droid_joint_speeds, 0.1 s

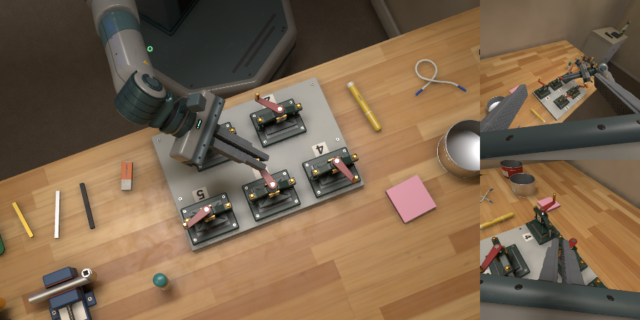R joints -6 12 43 114 -124 78 -45, 511 -489 940, 80 21 -56, 25 -97 0, 7. L joints 60 17 -30 103 -89 82 6, 598 -52 1322, 0 -89 -45, -89 -21 41, 128. Torso joints 861. Camera 673 -768 2064, -17 22 -96, 83 55 -2

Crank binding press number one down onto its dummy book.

[0.37, 0.01, -0.26, -0.28, -0.30, -0.07, 0.07, 1.00, 0.00, 0.00, 0.00, 0.00, 0.00, 0.00, 0.00, 0.00, 0.000]
